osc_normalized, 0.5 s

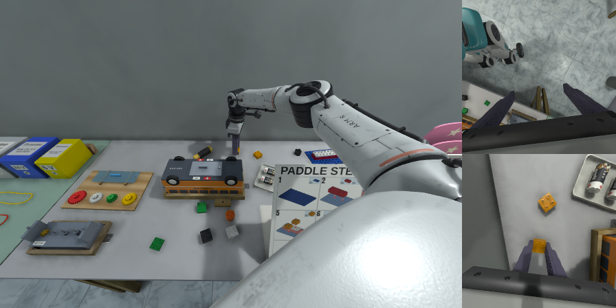R 612 -383 19, 0 0 -100, -68 73 0, 30. L 254 432 305, 0 0 -100, 0 100 0, 128. Base. Head -33 43. Camera 139 -45 531, 61 -40 -68, -55 -84 0

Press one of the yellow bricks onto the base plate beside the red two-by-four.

[-0.241, -0.362, 0.298, 0.000, 0.001, -0.334, 0.68, 0.000, 0.000, 0.000, 0.000, 0.000, 0.000, -1.00, 0.000, 0.000, 0.000, 0.000, 0.000]
